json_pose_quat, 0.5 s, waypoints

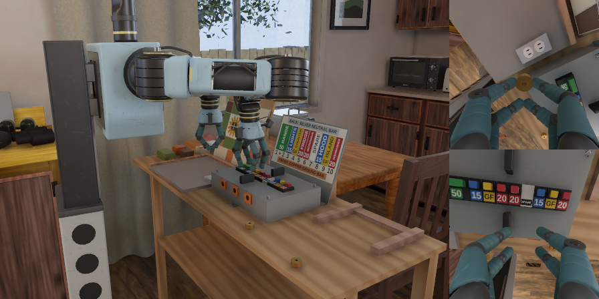R 390 -61 139, 4 -1 -100, 24 -97 2, 37, tips 19 -26 131, 19 27 131, -19 26 131, -19 -26 131. L 346 156 149, 0 0 -100, 93 -36 0, 20, tips 18 18 131, 19 -18 130, -19 -7 127, -19 6 127. Base. Camera -147 -1078 497, 39 88 -26, 91 -41 -2
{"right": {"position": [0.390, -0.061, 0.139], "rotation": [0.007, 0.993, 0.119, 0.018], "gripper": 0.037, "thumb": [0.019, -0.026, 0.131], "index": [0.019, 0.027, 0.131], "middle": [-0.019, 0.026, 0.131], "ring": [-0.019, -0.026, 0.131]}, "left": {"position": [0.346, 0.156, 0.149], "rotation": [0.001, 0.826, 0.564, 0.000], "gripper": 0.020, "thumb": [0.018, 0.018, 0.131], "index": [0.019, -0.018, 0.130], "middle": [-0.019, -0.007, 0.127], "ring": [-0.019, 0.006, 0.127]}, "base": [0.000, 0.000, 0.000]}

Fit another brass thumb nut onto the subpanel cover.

{"right": {"position": [0.358, -0.222, 0.108], "rotation": [0.002, 0.947, 0.321, 0.008], "thumb": [0.019, -0.027, 0.131], "middle": [-0.019, 0.027, 0.131], "ring": [-0.019, -0.027, 0.131]}, "left": {"position": [0.361, 0.131, 0.127], "rotation": [0.001, 0.413, 0.911, -0.002], "gripper": 0.005, "thumb": [0.018, 0.009, 0.128], "index": [0.017, -0.003, 0.124], "middle": [-0.019, -0.005, 0.126], "ring": [-0.019, 0.004, 0.126]}}
